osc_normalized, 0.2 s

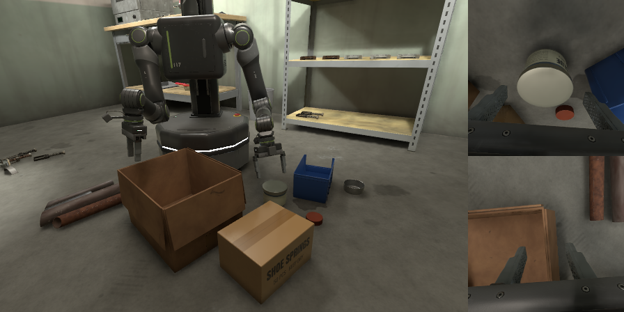R 520 -159 267, 13 -12 -98, -69 -73 0, 56. L 388 360 127, 31 14 -94, -41 91 0, 110. Camera 1341 294 616, -91 -9 -39, -8 100 -4

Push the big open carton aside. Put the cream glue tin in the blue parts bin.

[0.004, -0.005, -0.047, 0.000, 0.000, 0.000, -0.02, 0.006, 0.004, -0.050, -0.002, 0.002, -0.014, -1.00]
